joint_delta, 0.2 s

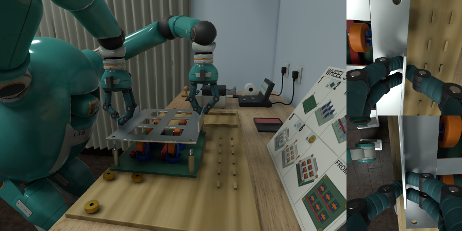R joints 151 61 -96 139 113 -70 102, 314 -78 884, 1 0 -100, 100 0 1, 0, tips 0 -7 145, 12 7 146, -12 7 146. L joints 141 46 -100 84 -65 79 63, 551 41 886, 0 0 -100, 100 0 0, 0, tips 0 8 145, 12 -7 146, -12 -7 146. Torso joints 334. Base. Camera 614 -671 1083, -22 93 -29, 98 22 -4

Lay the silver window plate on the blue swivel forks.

R495497496503492504504501t500523487i500479489m500480490 L496502498505495495502500t500477486i500519490m500521489
